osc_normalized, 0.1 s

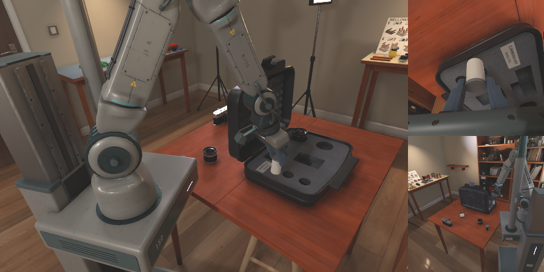R 413 279 886, 26 23 -94, -65 76 1, 33. Base. Camera 420 -395 1342, -30 82 -49, 95 30 -7

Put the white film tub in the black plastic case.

[0.138, 0.038, -0.020, 0.017, -0.026, -0.042, 0.47, 0.000, 0.000, 0.000]
